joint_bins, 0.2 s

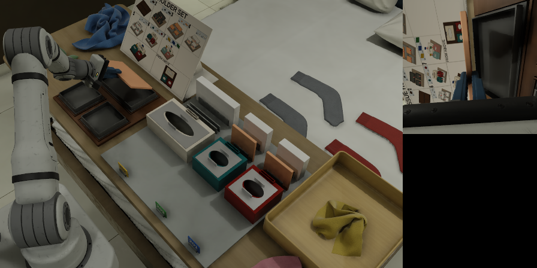R joints -58 53 91 -91 44 -137, 560 502 117, 82 0 -57, -57 0 -82, 7. Torso joints 537. Camera 32 -579 1145, 43 49 -76, 76 -66 0

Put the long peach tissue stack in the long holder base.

128 130 127 126 128 130 0 128
